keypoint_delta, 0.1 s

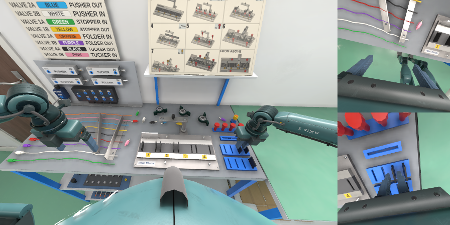R 348 516 300, 0 100 0, 100 0 -4, 19. L -317 377 213, 0 100 0, 100 0 -3, 110. Base. Head 2 44. Camera 564, 0 70 72, 100 0 0

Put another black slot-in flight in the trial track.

R500510500500500499500500499 L500500500500500500500500500
